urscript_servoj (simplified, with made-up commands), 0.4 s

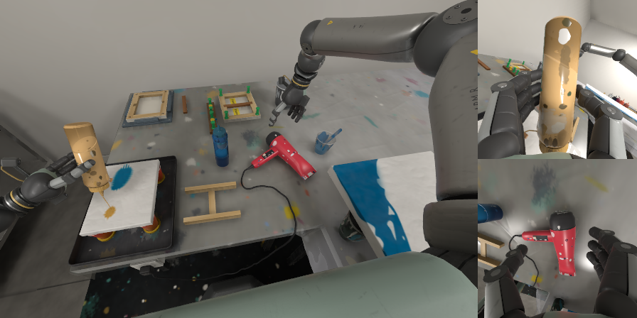R joints 114 31 -134 66 -59 37 -162, 673 -303 176, 5 16 -99, 36 -92 -13, 100, tips 0 -60 145, 23 58 147, 0 58 147, -23 58 147. L joints 68 85 -111 100 45 49 -159, 517 321 254, 48 -86 14, -82 -39 41, 47, tips 0 34 144, 23 -30 147, 0 -31 146, -23 -28 146. Torso joints 666. Base. Camera 130 -13 647, 62 -12 -78, -19 -98 0
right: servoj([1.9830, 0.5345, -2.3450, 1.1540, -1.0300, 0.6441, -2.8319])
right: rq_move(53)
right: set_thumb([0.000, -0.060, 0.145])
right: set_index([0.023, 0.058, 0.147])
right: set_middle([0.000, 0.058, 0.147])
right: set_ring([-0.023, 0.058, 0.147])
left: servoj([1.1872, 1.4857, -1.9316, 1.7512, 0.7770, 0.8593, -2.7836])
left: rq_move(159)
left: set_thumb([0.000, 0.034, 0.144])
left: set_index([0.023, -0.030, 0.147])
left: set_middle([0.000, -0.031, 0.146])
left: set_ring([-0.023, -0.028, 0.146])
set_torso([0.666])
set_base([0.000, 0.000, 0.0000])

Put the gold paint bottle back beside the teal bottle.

right: servoj([1.9834, 0.5355, -2.3448, 1.1553, -1.0299, 0.6434, -2.8317])
right: rq_move(52)
right: set_index([0.023, 0.057, 0.147])
right: set_middle([0.000, 0.059, 0.147])
left: servoj([1.1888, 1.4663, -1.9237, 1.7373, 0.7716, 0.8498, -2.7793])
left: rq_move(188)
left: set_thumb([0.000, 0.012, 0.138])
left: set_index([0.023, -0.016, 0.143])
left: set_middle([0.000, -0.017, 0.143])
left: set_ring([-0.023, -0.014, 0.143])
set_base([0.000, 0.000, 0.0001])
